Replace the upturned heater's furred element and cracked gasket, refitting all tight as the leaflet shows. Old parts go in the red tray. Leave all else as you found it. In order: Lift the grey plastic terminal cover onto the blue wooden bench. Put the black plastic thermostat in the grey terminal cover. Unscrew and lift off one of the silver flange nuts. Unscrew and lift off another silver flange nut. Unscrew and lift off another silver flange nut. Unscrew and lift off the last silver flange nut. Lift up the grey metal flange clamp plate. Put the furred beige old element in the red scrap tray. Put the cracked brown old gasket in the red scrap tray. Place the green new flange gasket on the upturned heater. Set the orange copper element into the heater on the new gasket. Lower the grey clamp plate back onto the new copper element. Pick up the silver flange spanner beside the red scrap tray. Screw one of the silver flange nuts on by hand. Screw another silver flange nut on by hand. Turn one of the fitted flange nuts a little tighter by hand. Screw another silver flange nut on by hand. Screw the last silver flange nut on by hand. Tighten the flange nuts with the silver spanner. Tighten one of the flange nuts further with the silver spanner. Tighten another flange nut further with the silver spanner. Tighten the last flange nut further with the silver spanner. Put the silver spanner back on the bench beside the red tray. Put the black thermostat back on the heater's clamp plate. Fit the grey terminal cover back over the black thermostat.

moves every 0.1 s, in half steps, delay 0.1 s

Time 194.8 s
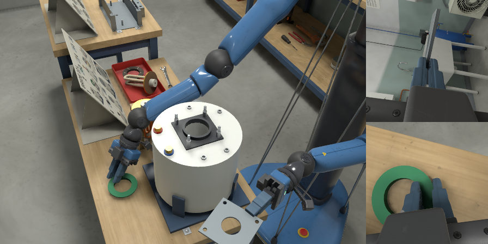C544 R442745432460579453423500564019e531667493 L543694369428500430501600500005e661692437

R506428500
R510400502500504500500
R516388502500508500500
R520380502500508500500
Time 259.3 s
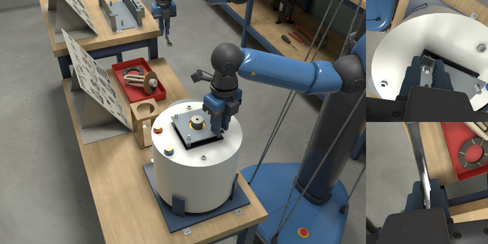C544 R481694587500600500403501475013e549627546 L527675424501600500425500434021e605630429

hold
hold
hold
hold
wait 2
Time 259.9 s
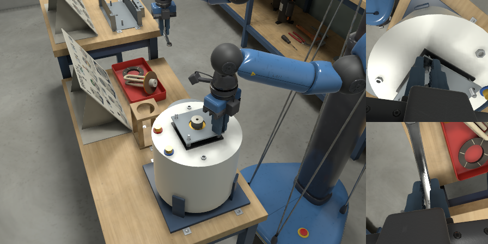C544 R481694587500600500403501475013e549627546 L527675424501600500429500430012e605630429

L502500500500544500500
L502500500500586500500
L502500502502600500500
L502500502502600500500
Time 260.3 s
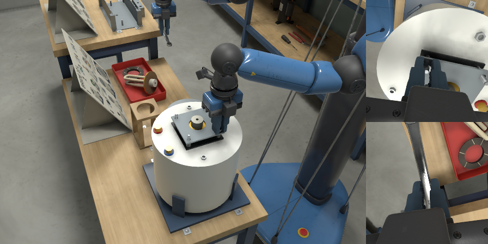C544 R481694587501600500403501475013e549627546 L527675424500600500406500465012e605630429

L504500502502600500500
L504500502500600498500
L504500502500602498500
L504500502500602498500
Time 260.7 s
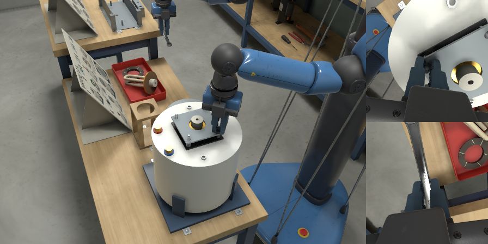C544 R481694587501600500403501475013e549627546 L527675424500600500409500541012e606630429

L504500502500600498500
L504500502500600498500
L504500500500602498500
L506500500500602498500
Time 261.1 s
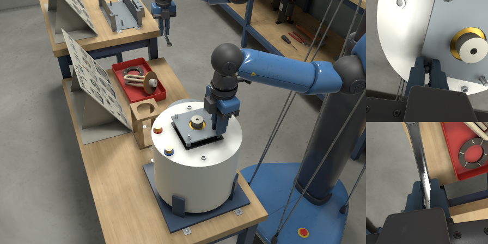C544 R481694587501600500403501475013e549627546 L526675424500600500464500593012e606630429

L506500500500602498500
L506500500500592498500
L506500500500558498500
hold
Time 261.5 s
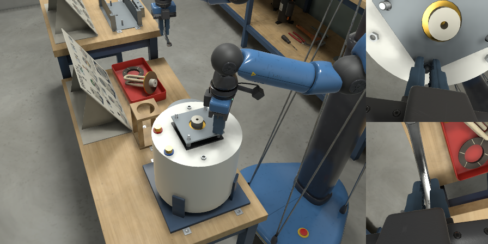C544 R481694587501600500403501475013e549627546 L526675424500600500533500594012e606630429

hold
hold
L502498500500500500500
hold
hold
hold
L502498500500500500500
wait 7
L502498500500500500510
L502498500500500500509
hold
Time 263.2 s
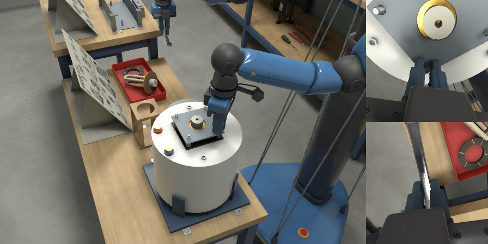C544 R481694587501600500403501475013e549627546 L526675424500600500537500593012e606630429

hold
hold
L500500500
L500498500500500500505
L500480502500498498500
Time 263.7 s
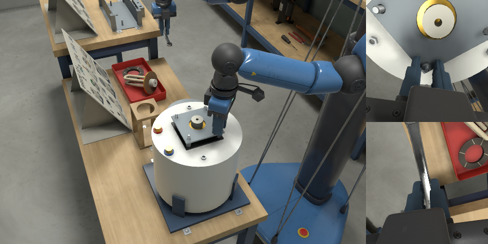C544 R481693587500600500403501475013e549627546 L527675424500600500537500593021e606630429

L498462508500494498500
L492458514500458500500
L486466522500414500500
L479476532500394500500
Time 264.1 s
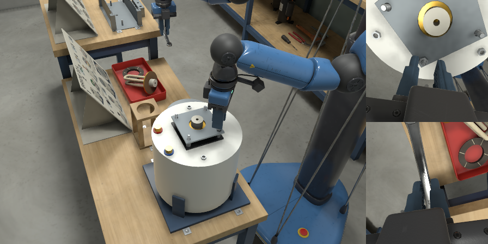C544 R481694587500600500403501475013e549627546 L526668426500600500523500597026e603629429

L471482543500390500500
L473492543500388500500
L477500537500388500500
L479508532500390500500
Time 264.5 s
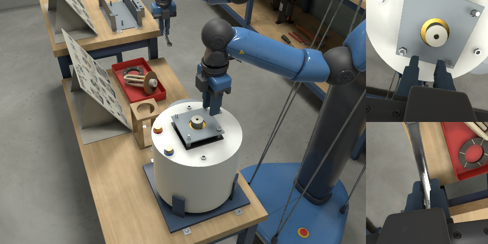C544 R481694587500600500403501475013e549627546 L520664434500600500443500582026e598625432

L479510532500390500500
L477512535500388500500
L475514539500390500500
L475518539500390500500
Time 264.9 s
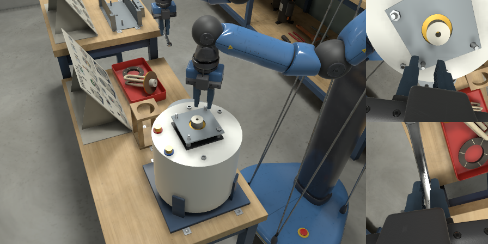C544 R481693587500600500403501475013e549627546 L515667442501600500401501511026e593622435

L475518539500390502500
L479516534498390502500
L483514530498392500500
L483516526500422502500
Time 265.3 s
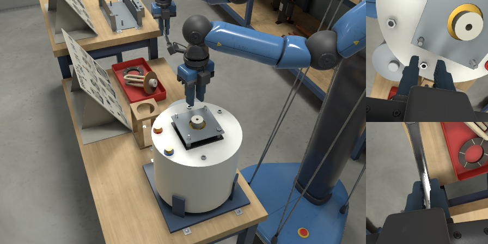C544 R481694587500600500403501475013e549627546 L510671450501600500426500433026e588618439

L484518522500458502500
L492512514500482500500
hold
L500500500
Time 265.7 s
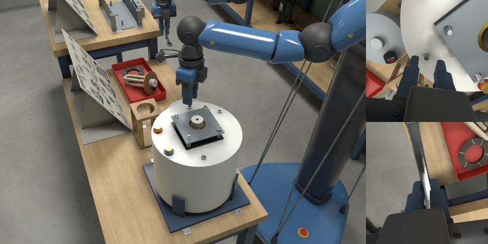C544 R481694587500600500403501475013e549627546 L507674455501600499458500409026e585615442

hold
L500502500
L500522500500498502500
L500546500500496500500
L500538500
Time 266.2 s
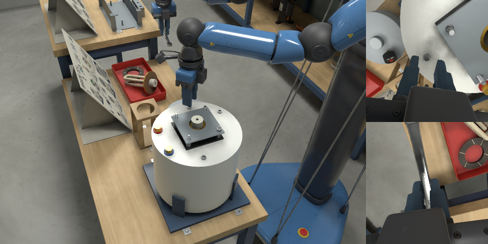C544 R481693587500600500403501475013e549627546 L506677455500600500459500409026e585615442

L500516500
hold
hold
L500498500500500502474
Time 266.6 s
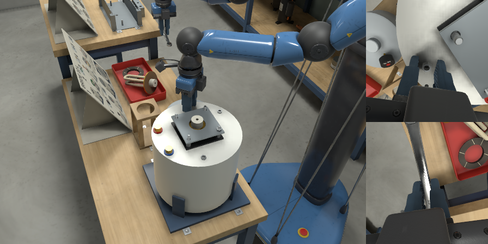C544 R481694587501600500403501475013e549627546 L506682455501600500460500408026e584615442

hold
hold
hold
hold
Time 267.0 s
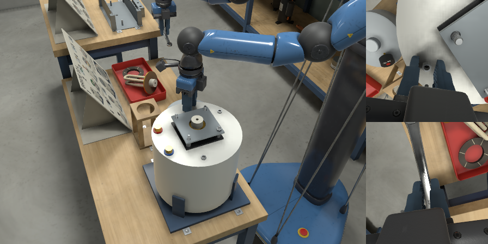C544 R481694587500600500403501475013e549627546 L506682455500600500460500408017e585615442

hold
hold
hold
L498482490
L492464478
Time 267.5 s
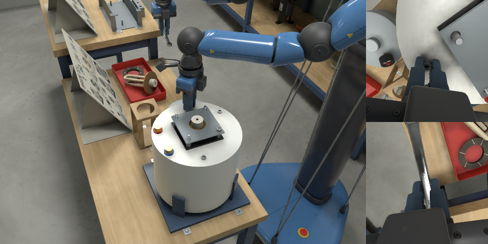C544 R481694587500600500403501475013e549627546 L506682455500600500460500408012e585615442

L479452456
L469448437
L466460431
L469480439
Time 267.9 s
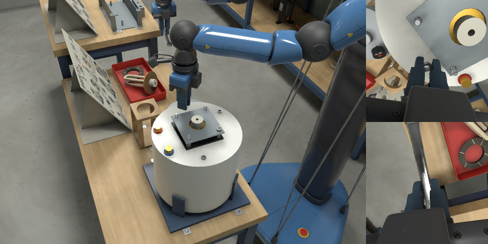C544 R481694587500600500403501475013e549627546 L501671444500600500460500408012e581612438

L479494458
L490502478500500500500
L498502492
hold
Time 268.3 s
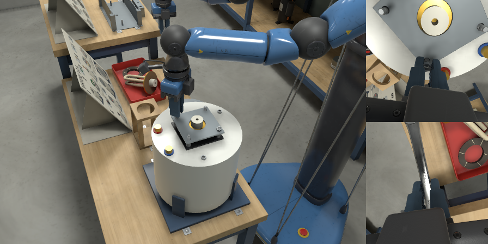C544 R481694587501600500403501475013e549627546 L497670436501600500460500408012e577607433

hold
hold
hold
L500504500
L500510500
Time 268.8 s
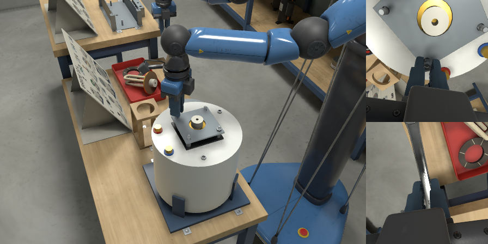C544 R481694587500600500403501475013e549627546 L497670436500600500460500408012e577607433

L500510500
L500510500
L500510500
L500510500
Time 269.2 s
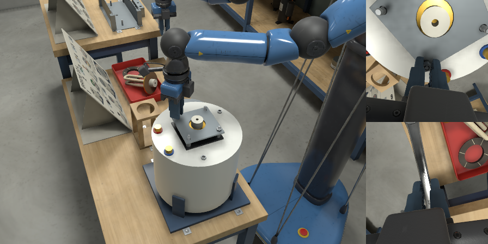C544 R481694587500600500403501475013e549627546 L497673436501600500460500408012e576607433

L502506500
L502500500
hold
hold
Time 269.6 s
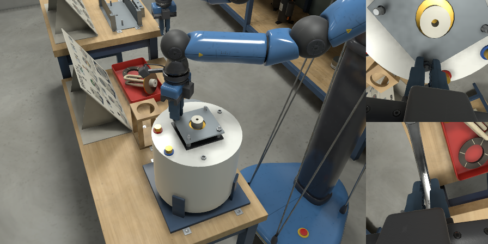C544 R481694587500600500403501475013e549627546 L497673436500600500460500408012e576607433

hold
hold
hold
L502500500500548500500
L502502498500598500500
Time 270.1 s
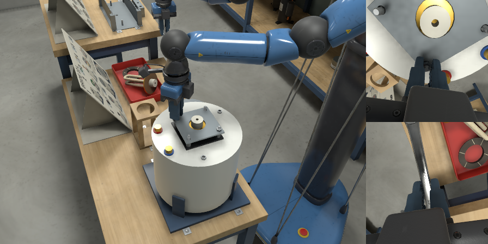C544 R481694587500600500403501475013e549627546 L497673436500600500460500408012e576607433

L502502498500612500500
L502502500500612500500
L502502500500614500500
L502502500502614500500
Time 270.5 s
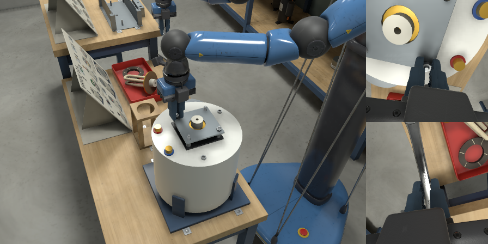C544 R481694587500600500403501475013e549627546 L497673436500600500406500465012e576607433

L502502500500614498500
L502502500500614500500
L502502500500614500500
L502502500500614498500
